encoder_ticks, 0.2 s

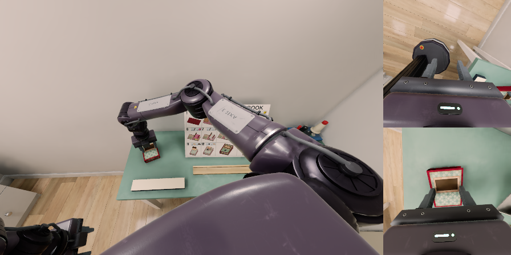R joints 84 -1 -114 55 -66 9 -26, 545 5 845, 0 0 -100, -8 -100 0, 60. L joints 104 85 -126 143 -75 -17 45, 252 283 919, 0 0 -100, 98 -19 0, 50. Torso joints 778. Base. Head -29 52. Camera 122 -33 1482, 54 -30 -79, -48 -88 0
3006,2031,746,2675,1296,2146,1753,60,3230,3015,609,3679,1193,1852,2557,50,778,0,0,2048,1723,2636

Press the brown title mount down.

3006,2014,739,2633,1294,2165,1732,60,3230,3015,609,3679,1193,1852,2557,50,778,0,0,2048,1725,2635
